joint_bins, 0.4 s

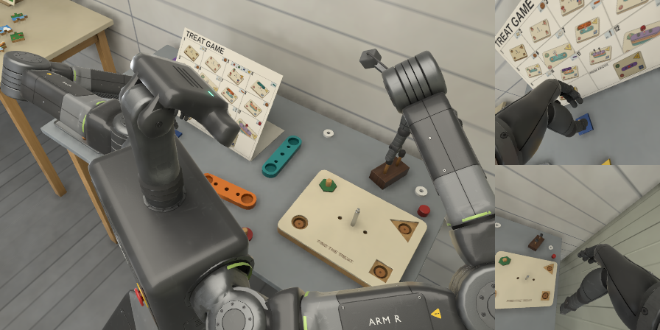R joints 115 34 -73 102 -99 101 -114, 454 -112 459, 0 0 -100, 100 0 0, 96, tips 15 -12 123, 21 106 124, 4 106 125, -13 107 122, -28 104 102. L joints 78 120 -108 123 41 -36 63, 234 553 91, 1 0 -100, -86 -51 -1, 31, tips 15 -24 125, 24 -70 126, 6 -70 125, -10 -40 66, -21 -39 60. Torso joints 326. Base. Camera -97 -394 1010, 35 55 -76, 85 -53 1

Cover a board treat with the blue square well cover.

128 128 128 128 128 128 128 255 128 128 128 128 128 128 128 128 128 128 128 128 128 128 128 116 134 133 115 142 145 114 83 128 128 128 128 128 128 128 128 128 128 128 128 128 128 128 128 128 128 128
